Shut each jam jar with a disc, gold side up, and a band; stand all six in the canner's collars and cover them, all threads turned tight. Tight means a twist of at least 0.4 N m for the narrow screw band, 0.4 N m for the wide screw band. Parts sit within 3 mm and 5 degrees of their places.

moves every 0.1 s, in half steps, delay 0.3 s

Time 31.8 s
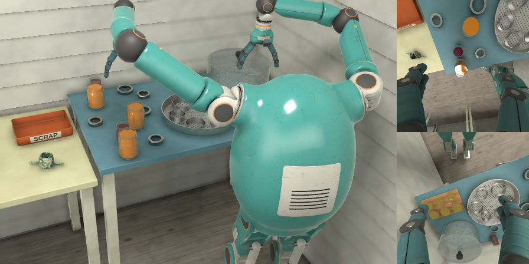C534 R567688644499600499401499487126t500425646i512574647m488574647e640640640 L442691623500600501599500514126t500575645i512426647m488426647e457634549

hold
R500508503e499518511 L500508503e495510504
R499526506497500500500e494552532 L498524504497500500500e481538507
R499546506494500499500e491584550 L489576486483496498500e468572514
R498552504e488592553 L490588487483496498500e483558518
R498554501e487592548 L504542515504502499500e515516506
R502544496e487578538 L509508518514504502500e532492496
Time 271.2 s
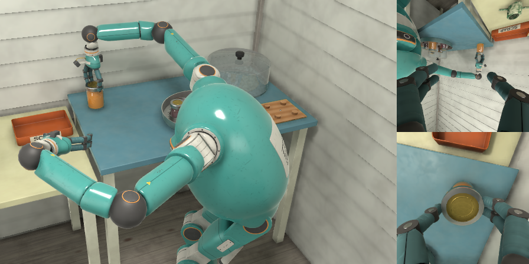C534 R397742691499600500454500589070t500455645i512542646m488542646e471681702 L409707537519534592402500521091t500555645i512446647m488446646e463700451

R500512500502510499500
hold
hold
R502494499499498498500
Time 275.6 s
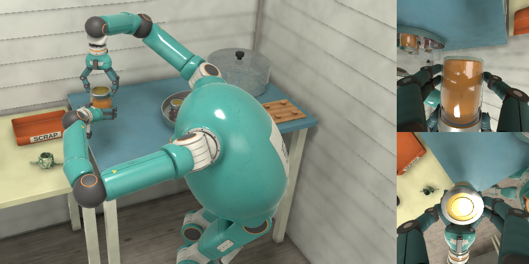C534 R421700603500600500600500490070t500454646i512542646m488542646e452663667 L419720602519534592402500520071t500545645i512456647m488457646e434710478

Lt500466493i500528495m500529495
hold
Lt500463490i500532493m500533493
hold
B500500499
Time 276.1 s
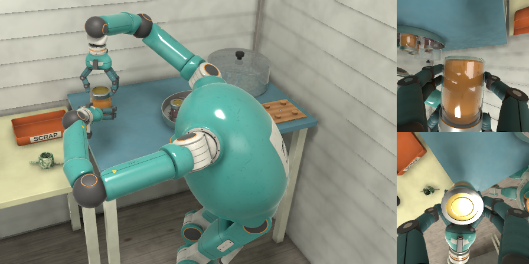C534 R421700603500600500600500490070t500454646i512542646m488541646e452663667 L420720602519534592402500520067t500543645i512459647m488459646e434710478

B497500492
B492500480
B487500465
B482501452
B477501441
L502500499 B474502434
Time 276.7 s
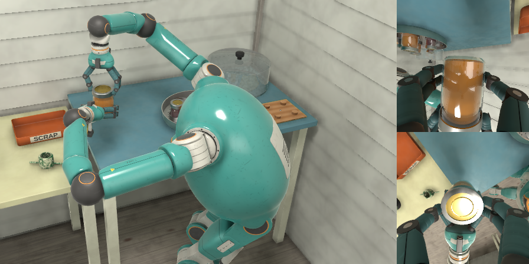C534 R425701608500600500599500484070t500454646i512542646m488541646e460663671 L424720608524534591403500526067t500543645i512459647m488459646e432710484

B473502430
B473502428
B474502430
B475502434
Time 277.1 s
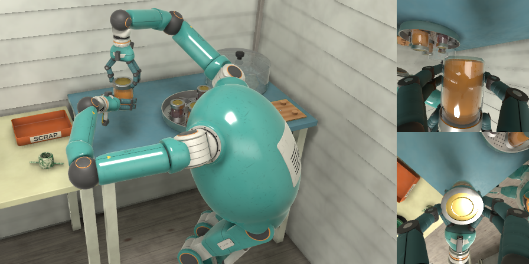C534 R444700626500600500594500465070t500454646i512542646m488541646e491663681 L443720626541534584410500544067t500543645i512459647m488459646e426710503

B478501442
B482500453
B487500466
B493501480
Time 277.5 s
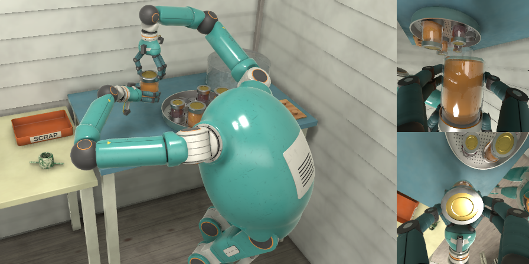C534 R467700640500600500585500447070t500454646i512542646m488541646e523663684 L465720640558534574421500561067t500543645i512459647m488459646e424710523

hold
hold
hold
hold
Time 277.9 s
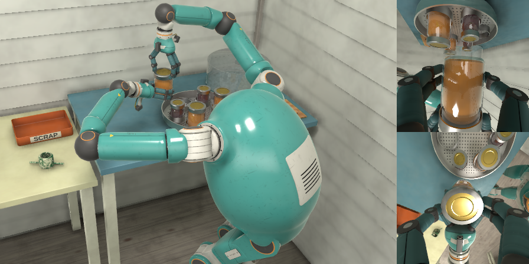C534 R475700644500600500581500441070t500454646i512542646m488541646e535663684 L474720644563534570425500567067t500543645i512459647m488459646e424710530

hold
hold
hold
R500498500500524500500t500520497i500487499m500487499 L500500500
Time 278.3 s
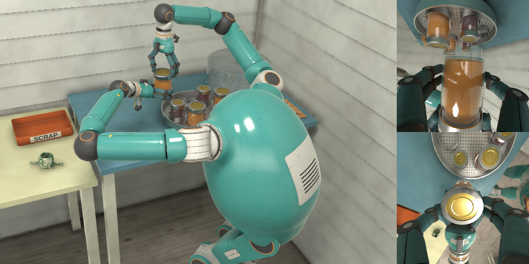C534 R475700644500600500581500441070t500454646i512542646m488541646e534663684 L473720644562534570425500566067t500543645i512459647m488459646e424710530

R500498500500550500500t500531493i500478497m500478496
R500498500500576500500t500539489i500472495m500472494e508484494
R500498500498596501500i500471495m500471494
R500498500498604501500i500470495m500470494e514478492
R500498500500604500500i500469494
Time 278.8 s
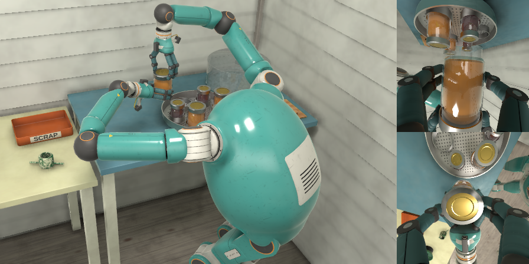C534 R475701644500600501564500423069t500455645i512542646m488542646e535661683 L473720644562534570425500567067t500543645i512459647m488459646e424710530

R500498500500606500500e511476489
R500498500498606501500
R500498500498606501500e513478490
R500500500500606500500
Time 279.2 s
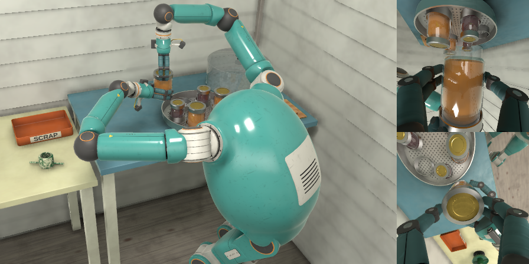C534 R474701644500600501491501400069t500456645i512542647m488542646e537656681 L473720644562534570425500567067t500543645i512459647m488459646e424710530

R500498500500606500500e512478486
R500498500501606502500e506490495
R500498500500606503500
R501500502498604501500e502500503
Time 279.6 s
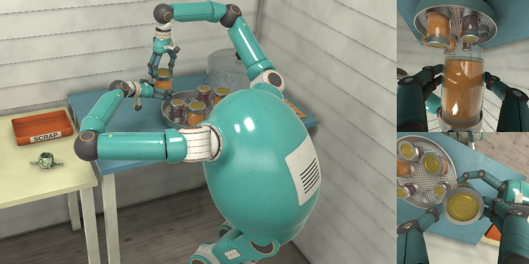C534 R474701644501600500422501438069t500456645i512542647m488542646e540652679 L473720644562534570425500567067t500543645i512459647m488459646e424710530

R501500502500606500500
R501498502500606500500e500504503
R502498499498604501500
R500498500498598501500e500504503
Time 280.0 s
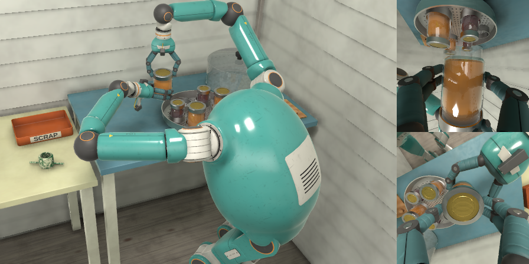C534 R474701645500600500401500513069t500456645i512542647m488542646e540651679 L473720644563534570425500567067t500543645i512459647m488459646e424710530

R502498499499582498500
R502500499499562498500
R502498499499546498500e500500500
R500498500499538498500e496508505
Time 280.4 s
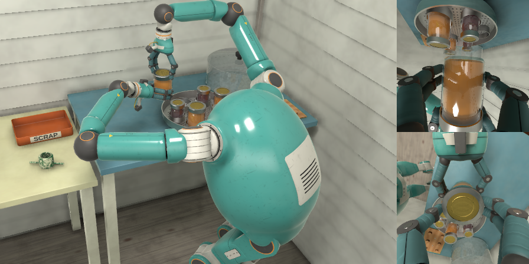C534 R474701645500600500436500577069t500456645i512542647m488542646e540652679 L473720644563534570425501567067t500544645i512459647m488459646e424710530

R500498500498534501500
R500498500498532501500
R502498499499530498500
R502498499499532498500
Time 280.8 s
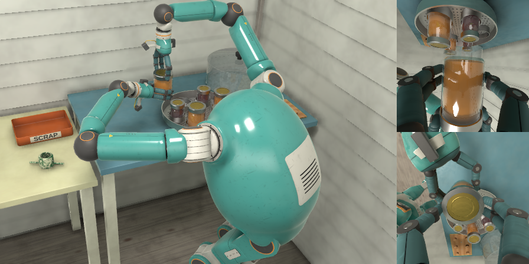C534 R475701645500600500467500594069t500456645i512542647m488542646e540652679 L473720644563534570425501567067t500544645i512459646m488459647e424710530

R500498500497532500500e500502503
R500498500498532501500e498510507
R500498500500532500500
R500498500499498498500 L500500500500500500500
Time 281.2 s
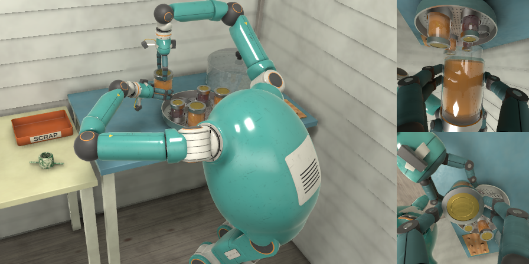C534 R475701645500600500490500600069t500456645i512542647m488542646e541651679 L473720644563534570426500567067t500544645i512459646m488459647e424710530

hold
R500498500498498501500
R502498499498502501500
hold
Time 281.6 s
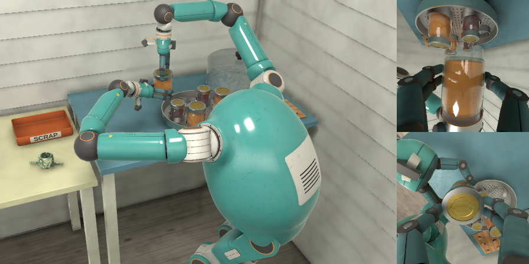C534 R475701645500600500498500600069t500456645i512542647m488542646e540653680 L473720644564534569426501567067t500544645i512459646m488459647e424710530

hold
R500498500500506500500e504490495
R500498500500518500500
R502498499500518500500
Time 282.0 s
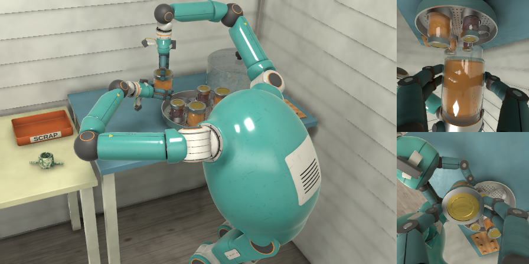C534 R475701645500600499499501600069t500456645i512542647m488542646e540653680 L473720644563535570426501567067t500544645i512459646m488459647e424710530

hold
hold
R498498501498506501500
hold
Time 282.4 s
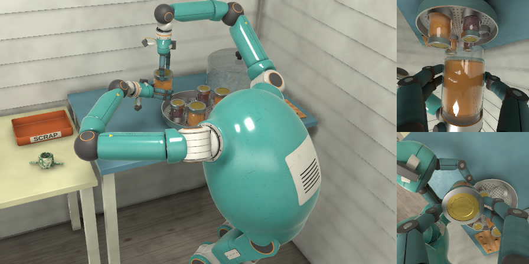C534 R475701645500600500507500600069t500456645i512542647m488542646e541651679 L473720644564535569427501568067t500544645i512459646m488459647e424711531

R500498500
Lt500467492i500528495m500529494
Lt500484498i500513499m500513498
L499498498t500501500i500500501m500500501
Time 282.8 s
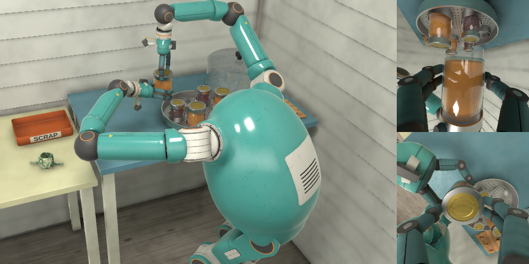C534 R475701645499600500508500600069t500456645i512542647m488542646e541651679 L473720644564535568427501568067t500544645i512459646m488460647e424711531

Lt500501500i500498500m500498500
L498498497t500502500i500497500m500497500
L491498489t500503500i500496500m500496500
L481494479t500509500i500491500m500490500
L468490462t500509500i500490500m500490500
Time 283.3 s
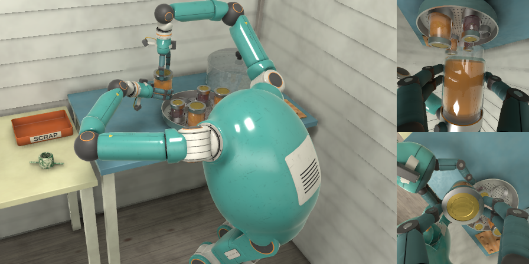C534 R475701645499600499509501600069t500456645i512542647m488542647e541651679 L473719644564534569426501568072t500547645i512457647m488458647e424710530

L456486446t500505500i500493500
R506500508502492499500 L443484430
R513502520502482499500 L432480419
R521504537500472500500 L426476413
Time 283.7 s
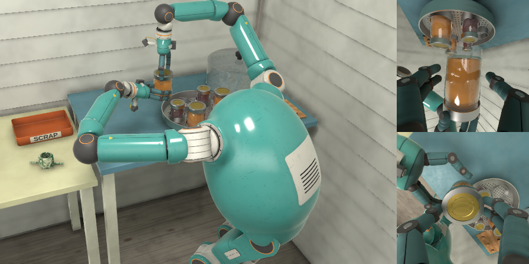C534 R475701645499600499510501600069t500456645i512542647m488542647e541651679 L468718638563534570426500567089t500555646i512448647m488448647e425710521

R530506552500464500500 L425476409
R541510569500460500500 L426476411
R550514580500458500500 L426476413
R553514588500458500500e569528543 L433480423
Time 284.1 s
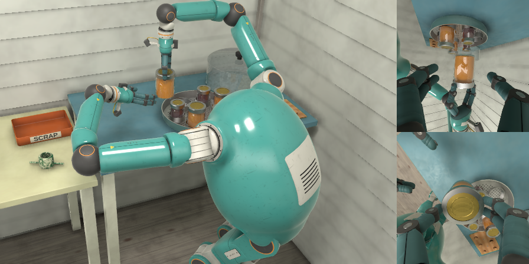C534 R478702651500600500493500600069t500456645i512542647m488542647e546654685 L452713619562534570425500566091t500555646i512447647m488447647e429707504

R551512589502458499500e567526534 L445484436
R546512579502458499500e556526527 L460488452
R538510562500458497500 L472490466
R525506546502466499500 L483494481
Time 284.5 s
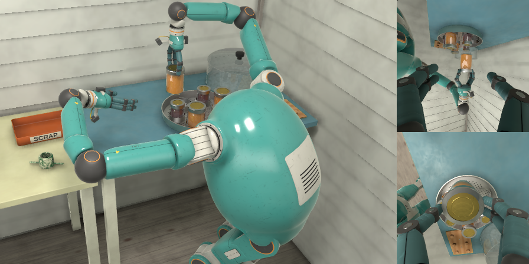C534 R489705669499600500463500593069t500456645i512542647m488542647e561661695 L437708601563534570425500567091t500555646i512447647m488447647e434702494

R517504532500476500500
R512500519500488500500
hold
R500498500
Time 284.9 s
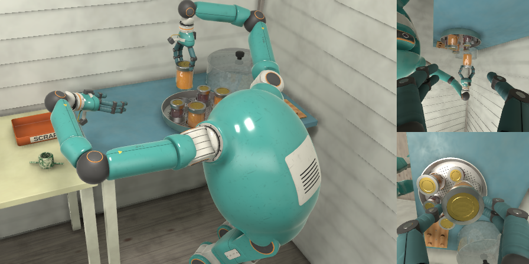C534 R497708682500600500438500579069t500456645i512542647m488542647e568665698 L431707595563534570425500567091t500555646i512447647m488447647e435701492

hold
hold
hold
R498512507
